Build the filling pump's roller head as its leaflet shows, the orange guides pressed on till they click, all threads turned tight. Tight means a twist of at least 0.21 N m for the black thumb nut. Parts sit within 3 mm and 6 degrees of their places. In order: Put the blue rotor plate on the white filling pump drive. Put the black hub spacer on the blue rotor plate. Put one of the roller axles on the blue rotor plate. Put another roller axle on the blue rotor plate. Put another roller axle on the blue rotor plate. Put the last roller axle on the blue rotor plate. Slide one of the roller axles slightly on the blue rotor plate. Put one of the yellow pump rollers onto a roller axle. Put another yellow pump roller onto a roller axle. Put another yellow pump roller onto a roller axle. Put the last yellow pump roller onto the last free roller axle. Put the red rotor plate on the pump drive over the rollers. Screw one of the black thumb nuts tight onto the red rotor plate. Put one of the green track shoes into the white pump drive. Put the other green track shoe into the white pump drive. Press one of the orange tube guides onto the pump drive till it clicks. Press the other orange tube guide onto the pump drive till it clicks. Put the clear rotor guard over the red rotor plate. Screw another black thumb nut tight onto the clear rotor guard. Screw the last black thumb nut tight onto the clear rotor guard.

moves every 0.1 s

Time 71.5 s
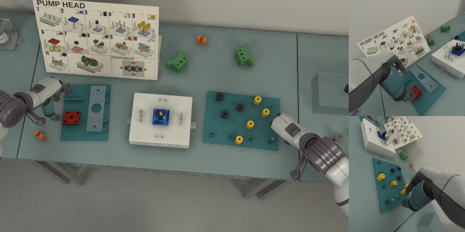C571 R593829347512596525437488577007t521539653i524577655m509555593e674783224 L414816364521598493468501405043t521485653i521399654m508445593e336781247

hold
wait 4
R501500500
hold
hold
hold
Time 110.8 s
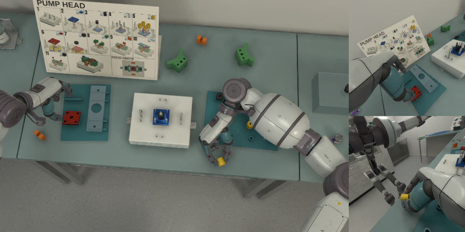C571 R544848327524571434406500465007t522537653i524575655m509554581e633804297 L414816364521598493468501405043t521485653i521399654m508445593e336781247

R500490500m500501498
R500491500501500500500
R500491499503500501500e503492498
R500493499505500501500
R500495499506500502500
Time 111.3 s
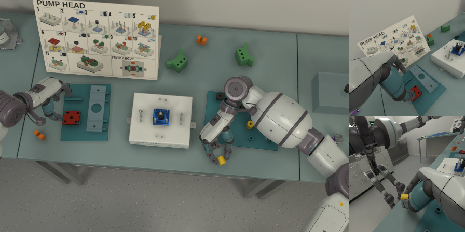C571 R544844327524573436406500465008t522537653i524575655m509555579e634801296 L414816364521598493468501405043t521485653i521399654m508445593e336781247

R500498499505500502500
R500498500505500502500
R500498500505500502500t502507499m500501499
R500498500505500502500
R500499499504500502500
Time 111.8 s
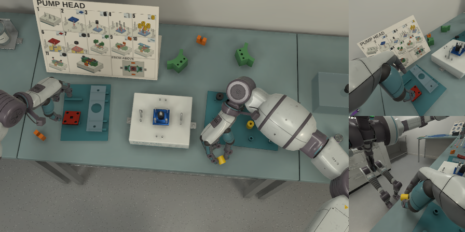C571 R544843327521579443406500465008t522537653i524575655m509556579e637800294 L414816364521598493468501405043t521485653i521399654m508445593e336781247

R500499500504500502500
R500499500504500502500
R500499500504500501500
R500499500504500501500
R500499500504501502500
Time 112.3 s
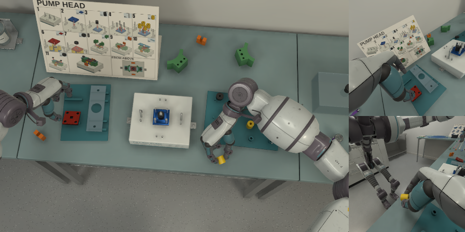C571 R543843327519584449406500465008t523537653i524575655m509556578e639799293 L414816364521598493468501405043t521485653i521399654m508445593e336781247

R500500500504501502500
R500500500504500502500
R500500500505499502500e504496496
R500499500505500502500
R500499499505500502500
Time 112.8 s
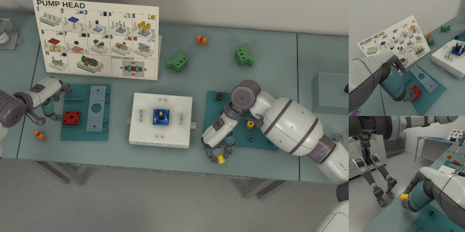C571 R543843328516589457406500465008t523537653i524575655m509556578e641798290 L414816364521598493468501405043t521485653i521399654m508445593e336781247

R500500499505500502500
R500500500506500502500
R500500500507500502500
R500500499505500502500
hold
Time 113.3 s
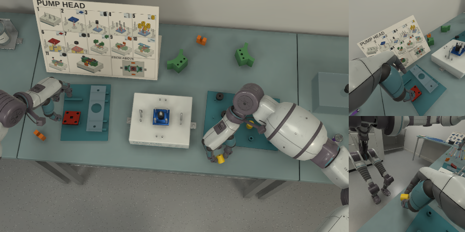C571 R543843328513593466406500465008t523537653i524575655m509556578e644798287 L414816364521598493468501405043t521485653i521399654m508445593e336781247

hold
R500500501
hold
R500500500501500500500
R500500499504500501500
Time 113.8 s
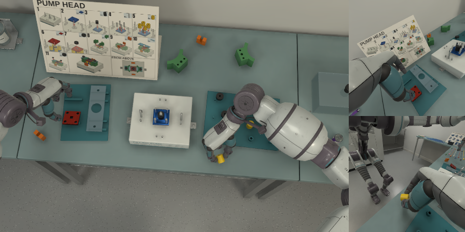C571 R543843328513593466406500465008t523537653i524575655m509556578e644798287 L414816364521598493468501405043t521485653i521399654m508445593e336781247

R500500499507500502500
R500500499509500504500
R500500499510500504500e511497488
R500500499511500504500
R500500499512500505500
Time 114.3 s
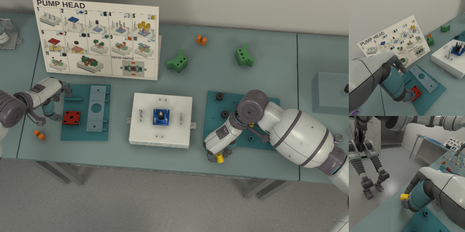C571 R543843328508598481406500465008t523537653i524575655m509556578e649797282 L414816364521598493468501405043t521485653i521399654m508445593e336781247

R501500499514500506500
R501501498515500506500t501509498
R501501498516500506500
R500501498517500507500t501507498i500493498
R500502498518500507500t501508498i501492498e518502472
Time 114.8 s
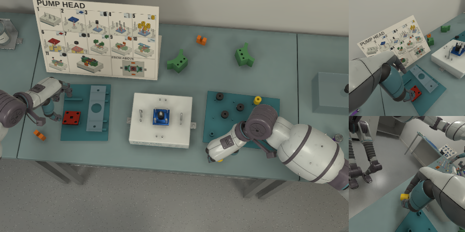C571 R542844329497600507406500465008t523537653i524575655m509556578e656799272 L414816364521598493468501405043t521485653i521399654m508445593e336781247

R501503498519500507500
R501503498519500507500t501510497i501490497
R501504498519500507500t501512497i501488496
R500504498519500507500t501513496i502487495
R500504499519500508500t501515496i502485495
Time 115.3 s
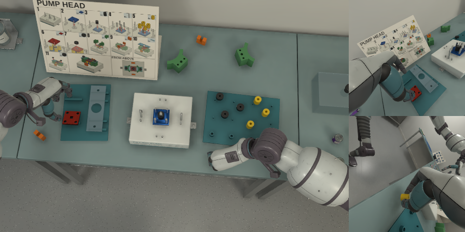C571 R542845329486591539406501465008t523537653i524575655m509556578e664802257 L414816364521598493468501405043t521485653i521399654m508445593e336781247

R500504499518500508500t502517495i503484494
R500504499517500507500e513502470
R500504499516500506500t502516495
R500504499513500505500
R500503499509500504500t502513496i502486496
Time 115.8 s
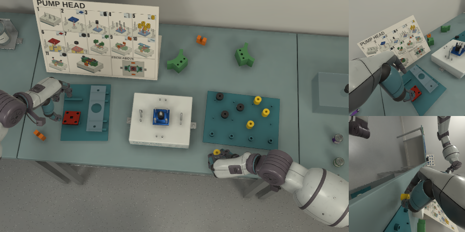C571 R542846330478576561406500466007t523538653i524575655m509556578e670804244 L414816364521598493468501405043t521485653i521399654m508445593e336781247

R500502500506499502500t501512497i501488497
R500501500504500501500t501506498i501493498
Rt501506499i501493498
hold
hold
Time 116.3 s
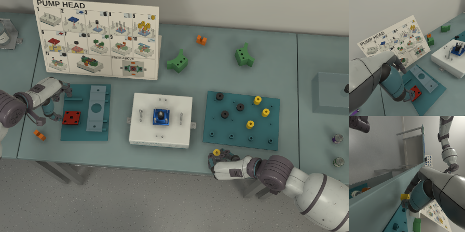C571 R542847330476570567406500466008t523537653i524575655m509556578e671804241 L414816364521598493468501405043t521485653i521399654m508445593e336781247

hold
hold
hold
R500505500
R500510500
R501512500499499500500
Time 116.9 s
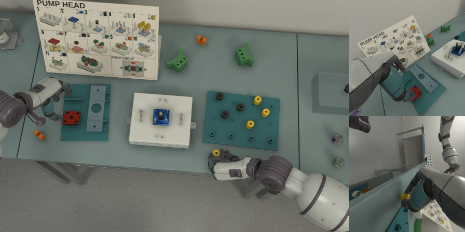C571 R542849330476570567406500465008t523537653i524575655m509556578e671805241 L414816364521598493468501405043t521485653i521399654m508445593e336781247

R501509500
R500505500
hold
hold
hold
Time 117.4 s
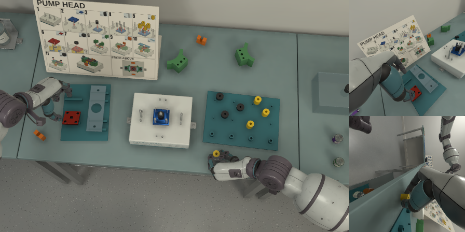C571 R542851330475571566406500465008t523537653i524575655m509556578e670806241 L414816364521598493468501405043t521485653i521399654m508445593e336781247

R500501500
hold
hold
hold
R500502500
hold
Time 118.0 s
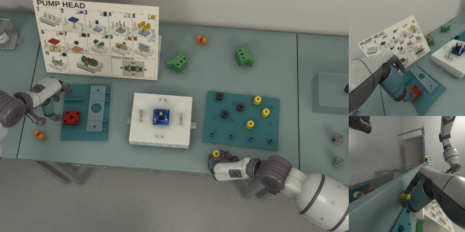C571 R542851330475570566406500465008t523537653i524575655m509556578e670806241 L414816364521598493468501405043t521485653i521399654m508445593e336781247

Rt500508498i501492498
Rt500510497i501491497
R500502500t501512497i502489497
Rt501514496i502487496
Rt502515496i502485495
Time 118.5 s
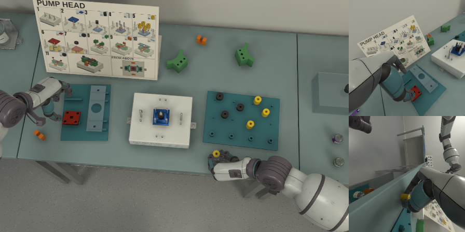C571 R542851330475570566406500465008t522537653i524575655m509556578e670806241 L414816364521598493468501405043t521485653i521399654m508445593e336781247

Rt501508498i501493498
Rt500499500i501500500
Ri500501500
Rt500499500i500501500
Rt500499500
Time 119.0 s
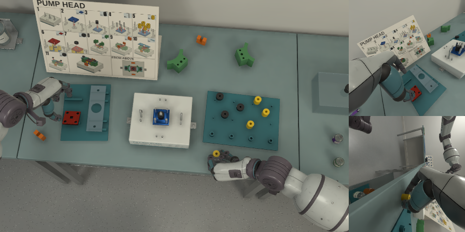C571 R542852330475571566406500465010t521536653i524576655m509556578e670806241 L414816364521598493468501405043t521485653i521399654m508445593e336781247

Ri500501500
R500496499t501495500i499505500m500500501
R501490498t501494500i499509499m500500502
R502482496t500495500i499507499m500498509
R502475494t499499500i499504500m500500507
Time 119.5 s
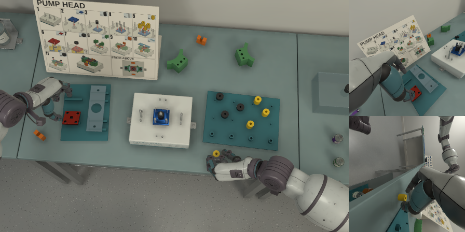C571 R542847329475570566406500465019t522530653i523584654m509554584e671805240 L414816364521598493468501405043t521485653i521399654m508445593e336781247

R502472493t500501500m500500507
R502474494t500502500m500500507
R502483496i500499500m500498505
R501492498m500499504
hold
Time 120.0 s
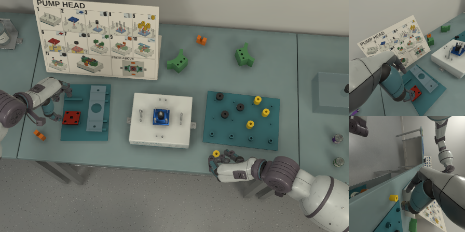C571 R543838326475571566406500465017t522532653i523585655m509554592e672802238 L414816364521598493468501405043t521485653i521399654m508445593e336781247

hold
Rm500501501
R500500500500501500500t500499500i500501500
R500499502498505499500e499495504
R499498504495509498500
R499497506490515498500
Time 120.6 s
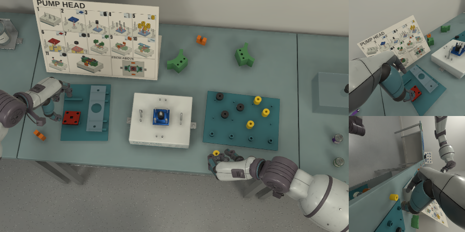C571 R543837327482574565404500473019t522531653i523586655m509555593e671801240 L414816364521598493468501405043t521485653i521399654m508445593e336781247

R499497507487521498500
R499496508484526498500
R499495509482528499500
R499495510481530501500e487491532
R500495510481530503500e489491527
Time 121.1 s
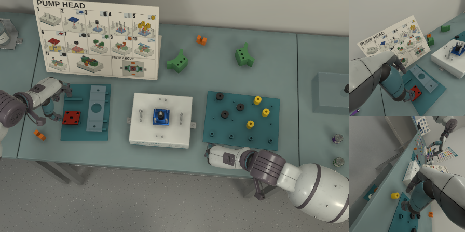C571 R544836331508591542402500519019t522531653i523586655m509555593e666798253 L414816364521598493468500405043t521485653i521399654m508445593e336781247

R501495510482530505500e489493523
R502496510483530507500e492496517
R503497510484530509500e495497511
R503497510485528510500
R503497509488524509500
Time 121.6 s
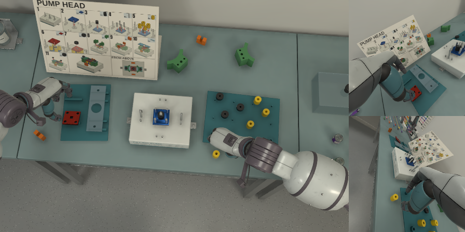C571 R545835335507599509424500565019t522531653i523586655m509555593e663796261 L414816364521598493468501405043t521485653i521399654m508445593e336781247

R503497507491519508500
R502499505494514506500
R502499504497509504500
R501499502499504502500
hold
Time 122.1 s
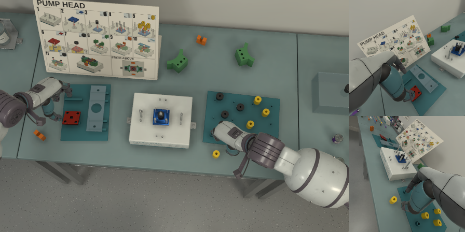C571 R546834336500600500437500578019t522531653i523586655m509555593e663796262 L414816364521598493468501405043t521485653i521399654m508445593e336781247

hold
hold
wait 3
R497507497
R493514493
R490523491500501500500
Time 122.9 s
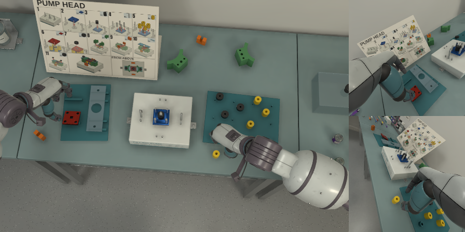C571 R545837335500600500437500578019t522531653i523586655m509555593e662797262 L414816364521598493468501405043t521485653i521399654m508445593e336781247

R491526492e499508501
R493527494e500508500
R497522497
R498517498
R499511499
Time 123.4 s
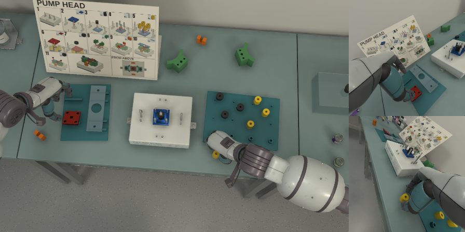C571 R542849332500600500438500578019t522531653i523586655m509555593e662802262 L414816364521598493468501405043t521485653i521399654m508445593e336781247

hold
R500502500
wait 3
Rt499502500i500496500
Rt500504500i501495500
Ri501495500
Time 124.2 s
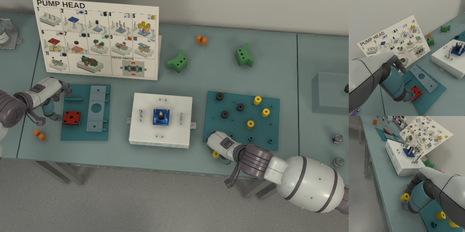C571 R542850332500600500438500578015t521533653i523582655m509555593e662802262 L414816364521598493468501405043t521485653i521399654m508445593e336781247

Rt500504500i501495500
Ri500495500
Rt500503500i500495500
Rt500503500i500495500
Rt500501500i500497499
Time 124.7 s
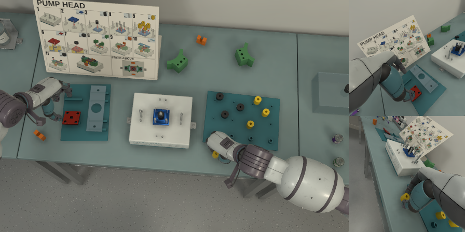C571 R542849332500600500438500578010t521536653i523577655m509555593e662802262 L414816364521598493468501405043t521485653i521399654m508445593e336781247

Rt500505499i501494498m500500497
Rt500507498i501493497m500499496
Rt501508498
Rt501509498i501493498m500500496
Rm500500496
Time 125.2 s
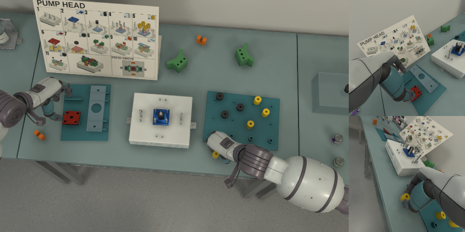C571 R542850332500600500438500578008t521537653i524576654m509554589e662802262 L414816364521598493468501405043t521485653i521399654m508445593e336781247

R500495500m500500496
R500486500t502508498m500500496
R497474502
R493463505m500500496
R485456511500499500500e487479523
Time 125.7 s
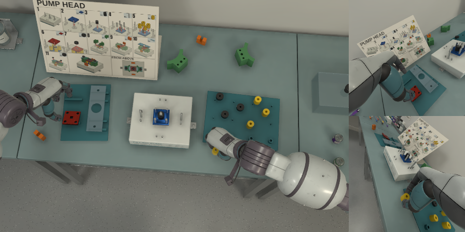C571 R540840333500600500438500578008t521537653i524576654m509554583e661799264 L414816364521598493468501405043t521485653i521399654m508445593e336781247

R476454519m500500497e479476534
R467456526499499500500
R461461531499499500500m500501498
R458468534
R456472535500499499500e458484546
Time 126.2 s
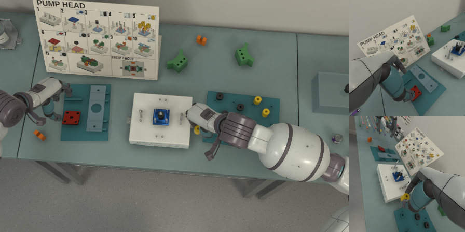C571 R524820346500600499436501577008t521537653i524576654m509555579e646789285 L414816364521598493468500405043t521485653i521399654m508445593e336781247

R455476536e457483542
R454481535501499500500e456484538
R458490533501499500500
R465500528
R474509522
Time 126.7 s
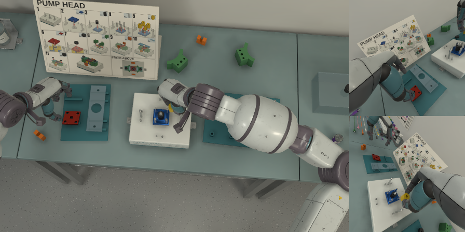C571 R501813364501600498435502576008t521537653i524576654m509555579e624783304 L414816364521598493468500405043t521485653i521399654m508445593e336781247

R484518513501499501500
R492520507
R498518503
R500511501
hold
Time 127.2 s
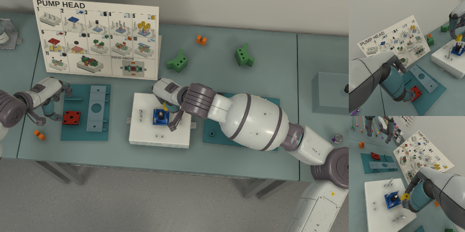C571 R498820367501600499434501575008t521537653i524576654m509555579e621788307 L414816364521598493468501405043t521485653i521399654m508445593e336781247

hold
hold
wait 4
R501506500501500501500e503501498
R501511500
R502512500501500501500
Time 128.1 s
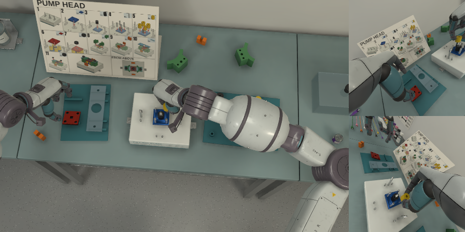C571 R498822367500600500434500575008t521537653i524576654m509555579e622789306 L414816364521598493468501405043t521485653i521399654m508445593e336781247

R501509501
R500505501
hold
hold
hold
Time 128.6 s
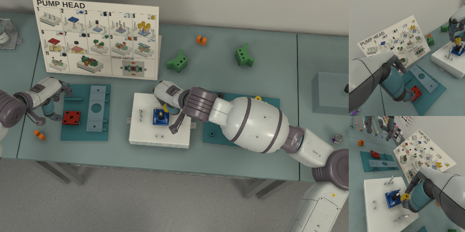C571 R498825367499600501434499575008t521537653i524576654m509555579e622790306 L414816364521598493468501405043t521485653i521399654m508445593e336781247

R500505500
R500511500
R500515500
R500515500
R500512500
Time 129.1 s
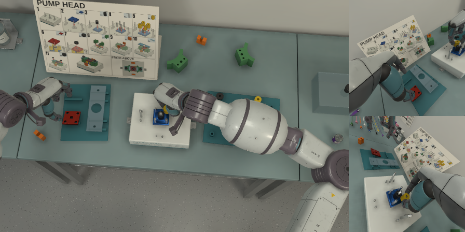C571 R498830367499600501434499575008t521537653i524576654m509555579e623793306 L414816364521598493468501405043t521485653i521399654m508445593e336781247

R500509500
Rt503508498m500501500
hold
hold
Rt502505499i501494499
R500500500t500502500i500498500
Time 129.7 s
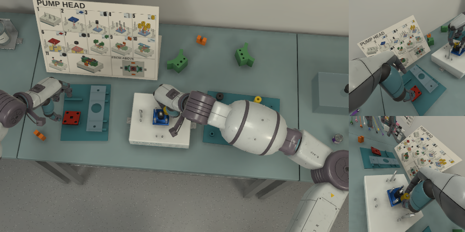C571 R498832367499600501434499575009t522537653i524577655m509556579e623795306 L414816364521598493468501405043t521485653i521399654m508445593e336781247

Rt500499500i500501500
R500501500500501500500
Rt500499500
Rt500499500i500501500
Rt500497500i499503500
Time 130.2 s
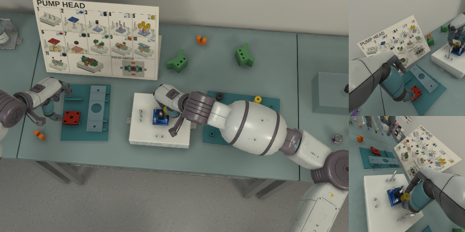C571 R498832367499600501435499576012t521535653i523578655m509556579e623795306 L414816364521598493468501405043t521485653i521399654m508445593e336781247

Rt500496500i499504500
Rt500497500i499504500m500500502
Rt500501500i500501500m500498508
R500494500t500499500i499503500m500498509e500494500
R500485500m499499509e500489500
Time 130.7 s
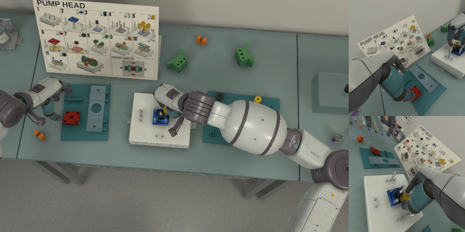C571 R498831367499600501435499576016t521533653i523583655m509554587e623794306 L414816364521598493468501405043t521485653i521399654m508445593e336781247

R503474500500501500500i500503500m499500506e501485499
R507467499500503500500m500500503e502484498
R516468498500505500500m500500503e509483493
R526474498500506500500e518487487
R540485497500507500500e526492480
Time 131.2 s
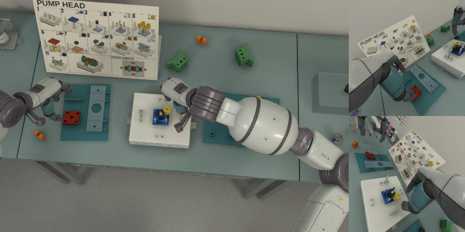C571 R504818367499600501439499580018t521532653i523586655m509554592e626786303 L414816364521597493468501405043t521485653i521399654m508445593e336781247

R552494496500509500500e535498472
R560503495499512500500e540502466
R562509494499513500500e539506464
R561514495499513499500e537507463
R560517495499513499500e536508461
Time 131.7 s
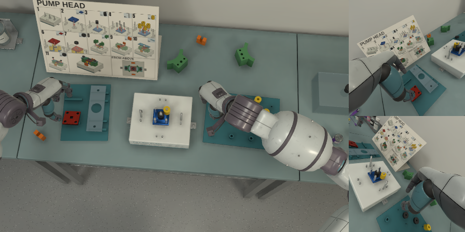C571 R536820364499600501458499591018t521532653i523586655m509554593e645788286 L414816364521598493468501405043t521485653i521399654m508445593e336781247

R560517495500513499500e533508460
R561519495500513499500e531509459
R559518495500512499500e527507460
R557518495499511499500
R550515496499509499500
